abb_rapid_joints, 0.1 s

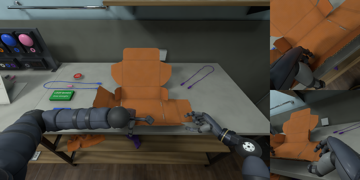R joints -8 24 8 109 86 -53 -7, 470 -188 39, 11 83 -54, 95 8 30, 27, tips 15 18 124, 15 76 126, 6 43 74, -9 40 66, -21 39 60. L joints 49 37 -75 129 27 -94 84, 412 79 21, -10 -8 -99, -99 -4 10, 54, tips 15 0 125, 15 -95 125, 6 -44 74, -10 -40 66, -22 -39 60. Torso joints 630. Base. Head 10 45. Camera 127 14 564, 70 12 -71, 18 -98 0
T_ROB_R: MoveAbsJ [-7.6,24.1,7.8,108.8,86.0,-53.5,-7.5], vmax, fine, tool0;
T_ROB_R: g_MoveTo 26.9;
T_ROB_R: Set_thumb [15.0,17.6,124.3];
T_ROB_R: Set_index [15.5,75.5,125.6];
T_ROB_R: Set_middle [6.2,43.5,74.5];
T_ROB_R: Set_ring [-9.5,40.1,66.1];
T_ROB_R: Set_little [-20.7,39.2,59.5];
T_ROB_L: MoveAbsJ [49.3,37.0,-74.6,129.0,27.4,-94.3,84.0], vmax, fine, tool0;
T_ROB_L: g_MoveTo 54.3;
T_ROB_L: Set_thumb [15.0,0.3,124.8];
T_ROB_L: Set_index [14.9,-94.5,125.2];
T_ROB_L: Set_middle [6.2,-43.5,74.3];
T_ROB_L: Set_ring [-9.7,-40.1,65.7];
T_ROB_L: Set_little [-21.5,-39.1,59.6];
Set_torso [630.1];
Set_base [0.0,0.0,0.0];
Set_head [10.2,45.2];

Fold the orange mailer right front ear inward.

T_ROB_R: MoveAbsJ [-11.4,20.7,7.1,113.5,85.0,-50.1,-13.3], vmax, fine, tool0;
T_ROB_R: g_MoveTo 27.0;
T_ROB_R: Set_thumb [15.1,17.9,125.1];
T_ROB_R: Set_index [15.5,75.7,125.6];
T_ROB_R: Set_middle [6.1,43.6,74.0];
T_ROB_R: Set_ring [-9.5,40.0,66.0];
T_ROB_R: Set_little [-21.2,39.2,59.7];
T_ROB_L: MoveAbsJ [49.1,36.8,-74.5,127.2,29.4,-93.4,83.0], vmax, fine, tool0;
T_ROB_L: g_MoveTo 56.8;
T_ROB_L: Set_thumb [15.1,0.5,124.8];
T_ROB_L: Set_index [17.1,-98.5,124.7];
T_ROB_L: Set_middle [6.2,-43.6,73.9];
T_ROB_L: Set_ring [-9.7,-40.1,65.8];
T_ROB_L: Set_little [-21.4,-39.1,59.7];
Set_base [0.1,0.0,0.0];
